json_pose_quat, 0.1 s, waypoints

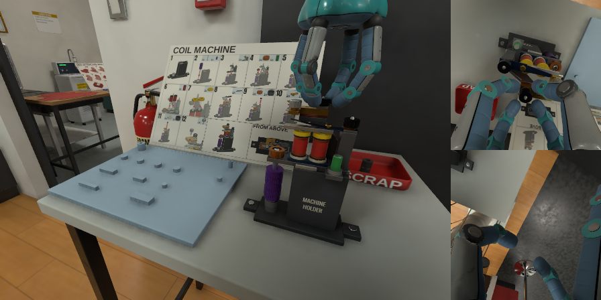R 403 -240 244, 0 -1 -100, -34 -94 1, 30, tips 0 -21 111, 94 0 111, 0 22 111, -93 0 111. L 455 17 186, -1 0 -100, -85 53 1, 24, tips 0 19 123, 19 0 123, 0 -18 123, -18 0 123. Base. Head 22 24. Camera 162 35 229, 85 34 -41, 37 -93 0
{"right": {"position": [0.403, -0.240, 0.244], "rotation": [0.003, 0.985, -0.171, 0.000], "gripper": 0.030, "thumb": [0.000, -0.021, 0.111], "index": [0.094, 0.000, 0.111], "middle": [0.000, 0.022, 0.111], "ring": [-0.093, 0.000, 0.111]}, "left": {"position": [0.455, 0.017, 0.186], "rotation": [0.005, 0.487, -0.874, -0.001], "gripper": 0.024, "thumb": [0.000, 0.019, 0.123], "index": [0.019, 0.000, 0.123], "middle": [0.000, -0.018, 0.123], "ring": [-0.018, 0.000, 0.123]}, "base": [0.000, 0.000, 0.000], "head": [0.384, 0.420]}

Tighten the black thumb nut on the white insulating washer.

{"right": {"thumb": [0.000, -0.022, 0.111], "index": [0.097, 0.000, 0.108], "ring": [-0.097, 0.000, 0.108]}, "left": {"position": [0.456, 0.017, 0.198], "middle": [0.000, -0.019, 0.123], "ring": [-0.019, 0.000, 0.123]}, "head": [0.381, 0.411]}
